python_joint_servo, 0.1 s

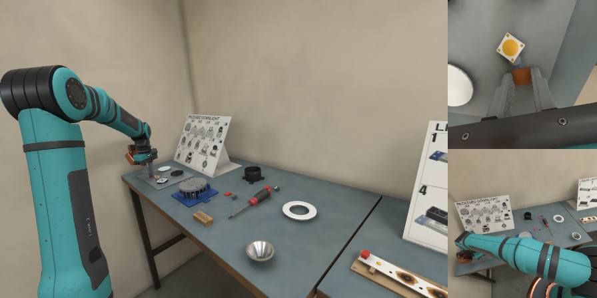R joints -61 8 106 0 66 -61, 377 565 19, 0 0 -100, -85 -52 0, 24. Camera 176 -485 399, 51 81 -28, 83 -55 -11
arm.servo_j([-1.061, 0.133, 1.849, -0.001, 1.158, -1.058])
arm.gripper.move(0.024)

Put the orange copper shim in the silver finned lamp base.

arm.servo_j([-1.060, 0.122, 1.825, 0.000, 1.193, -1.059])
arm.gripper.move(0.022)
